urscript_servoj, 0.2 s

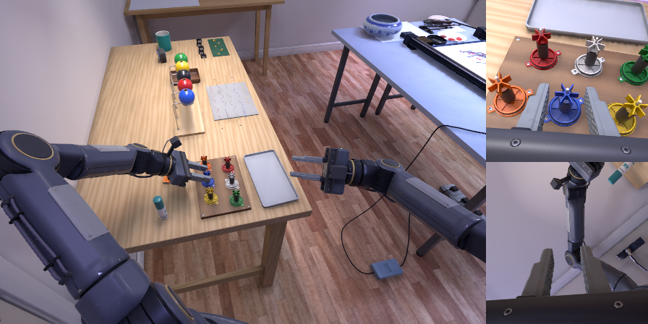R joints 16 78 51 67 23 66 23, 515 117 222, -34 94 4, -63 -19 -75, 29. L joints 69 46 35 90 26 41 -117, 507 400 60, 57 -58 -58, -71 -70 -1, 38. Torso joints 509. Camera 45 37 723, 62 30 -73, 44 -90 0
servoj([0.2736, 1.3620, 0.8973, 1.1746, 0.4044, 1.1479, 0.4060]) # right
rq_move(188) # right
servoj([1.2037, 0.8076, 0.6030, 1.5740, 0.4458, 0.7154, -2.0354]) # left
rq_move(167) # left
set_torso([0.509])

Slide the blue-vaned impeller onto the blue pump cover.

servoj([1.2190, 0.7735, 0.6065, 1.5748, 0.4476, 0.7487, -2.0237]) # left
